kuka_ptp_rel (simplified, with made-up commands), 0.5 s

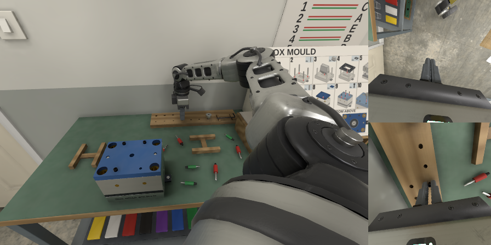R joints 103 69 -123 66 -77 74 131, 447 -544 42, 0 0 -100, -67 74 0, 9. L joints 105 67 -81 124 108 -105 105, 336 260 222, 1 0 -100, -71 70 -1, 0. Torso joints 396. Base. Head -54 36. Camera 91 -71 444, 47 -65 -59, -81 -59 0

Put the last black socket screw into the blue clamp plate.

R: PTP_REL {A1 3.56, A2 1.17, A3 0.95, A4 2.97, A5 -1.85, A6 3.69, A7 -0.05}
R: GRIP(0.0)
L: PTP_REL {A1 0.01, A2 0.06, A3 0.01, A4 0.05, A5 0.01, A6 0.00, A7 -0.01}
L: GRIP(5.0)
